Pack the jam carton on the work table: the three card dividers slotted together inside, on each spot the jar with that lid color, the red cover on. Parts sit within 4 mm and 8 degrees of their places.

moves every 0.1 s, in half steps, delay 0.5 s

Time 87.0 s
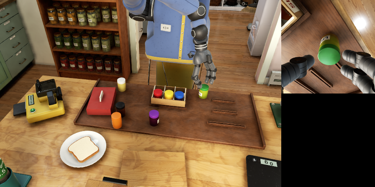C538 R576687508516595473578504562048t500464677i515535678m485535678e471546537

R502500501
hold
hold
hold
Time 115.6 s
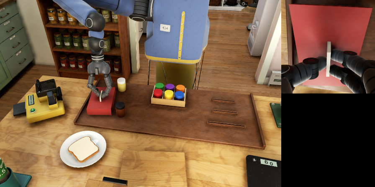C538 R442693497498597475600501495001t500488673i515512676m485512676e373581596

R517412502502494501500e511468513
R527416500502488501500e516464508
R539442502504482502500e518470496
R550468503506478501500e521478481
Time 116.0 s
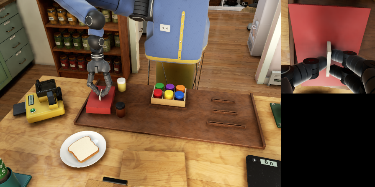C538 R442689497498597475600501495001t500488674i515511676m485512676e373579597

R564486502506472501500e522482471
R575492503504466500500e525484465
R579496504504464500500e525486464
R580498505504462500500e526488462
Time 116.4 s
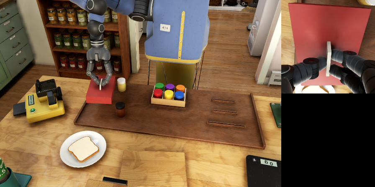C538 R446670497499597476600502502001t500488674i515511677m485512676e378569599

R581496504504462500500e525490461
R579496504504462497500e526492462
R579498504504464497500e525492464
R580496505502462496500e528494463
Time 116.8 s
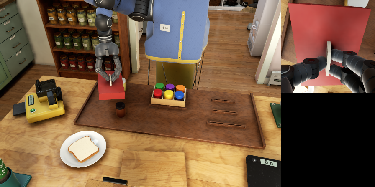C538 R458668498502598480598502522001t500488674i515511677m485512676e383565593

R580496505502462496500e528496463
R580496505502464496500e529496461
R581498504502462496500e530498459
R580498503500462496500e531498462
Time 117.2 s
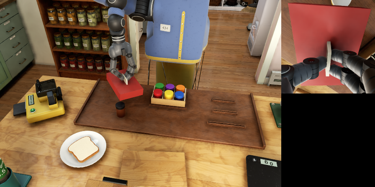C538 R475668499507599485587501549001t500488674i515511677m485512676e390561584

R580496503501464494500e530500464
R579496504501464494500e530502464
R579500504498462495500e531502462
R579502504496464494500e531504462
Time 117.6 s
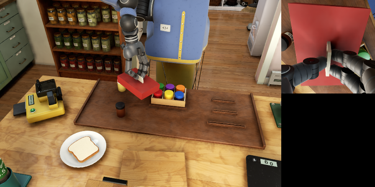C538 R493668500512599489570499571001t500488674i515511677m485512676e398558575

R576508505497466492500e531508462
R565516504499470493500
R544520502498480495500
R521520502499490497500
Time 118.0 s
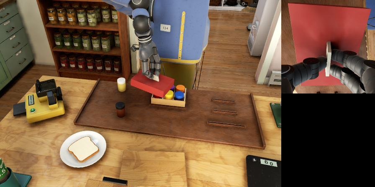C538 R513668500518598495543496590001t500488674i515511677m485512676e409556564

R507510504
hold
hold
hold
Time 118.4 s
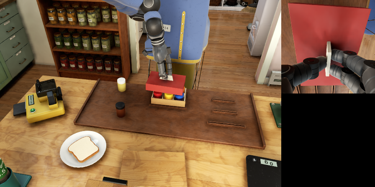C538 R528671501523597499520496598001t500488674i515511677m485512676e416558556

R503508499504502497500
R504518497506502496500
R504526497
R504530502t500508497i500492497m500492497
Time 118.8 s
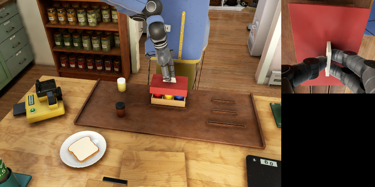C538 R529673501524597500517496598001t500488674i515511677m485512676e416559555

R503524504
R501518503
R502516501
R502514501e500508496
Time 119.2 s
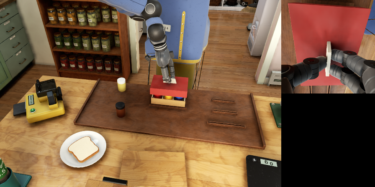C538 R530676501525597502518493598001t500488674i515511677m485512676e416562552

R502512501e500506496
R504510502e498508495
R504506502
hold
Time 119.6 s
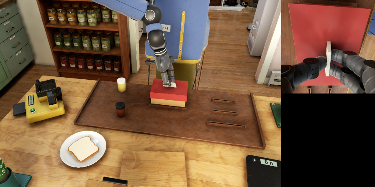C538 R530682501525597502518493598001t500488674i515511677m485512676e415565550

hold
Rt500504499i500496499m500496499
R502500501t500499500i500499500m500499500
Rt500498500i500502500m500502500
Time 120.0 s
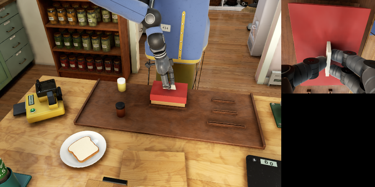C538 R530684501525597502518493598001t500488674i515511677m485512676e416566549

Rt500497500i500503500m500503500
R504500502t500497500i500504500m500504500
Rt500491501i500511501m500509501
Rt500482502i500523501m500517501
R504494502t500481502i500527501m500518501
R502482501t500486501i500525500m500514501
R501464503t500492500i500508500
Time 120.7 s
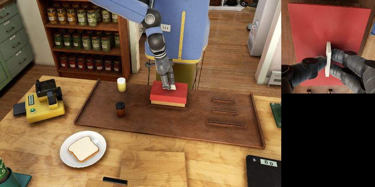C538 R530685501525597502518493598005t500485674i515513676m485514677e416566549

R501442507t500497500i500498500
R500426518i500493501e492464537
R494420538m500501500e483460550
R490428555e473468556
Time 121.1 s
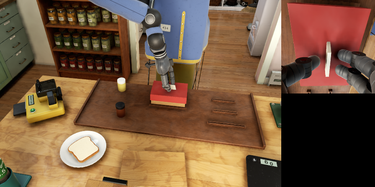C538 R530684501525597502518493598036t500471676i515531678m485528678e416566549

R487442561i500499500
R490456555
R492468541
R497482528
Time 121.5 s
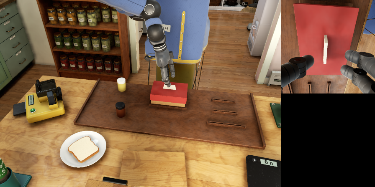C538 R529673502525597502518493598051t500463676i515538678m485535678e415560555

R501490512
R503496504
hold
hold
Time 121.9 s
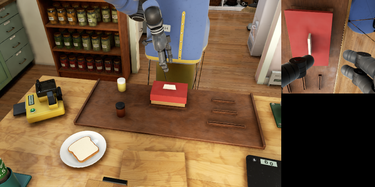C538 R526660514525597501518494598050t500463676i515536678m485535678e409554567

hold
hold
hold
hold
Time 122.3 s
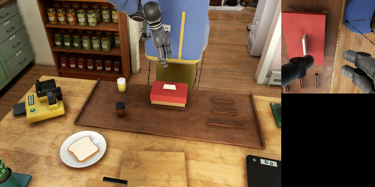C538 R525658518525597502518493598050t500463676i515536678m485535678e407553569

hold
hold
hold
hold
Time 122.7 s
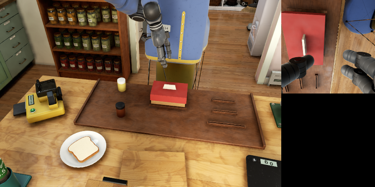C538 R525658518525597502518493598050t500463676i515536678m485535678e407553569

hold
hold
hold
hold
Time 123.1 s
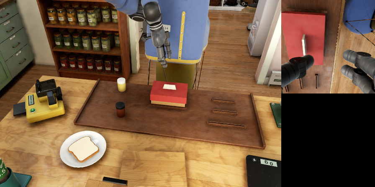C538 R525658518525597502518493598050t500463676i515536678m485535678e407553569

done
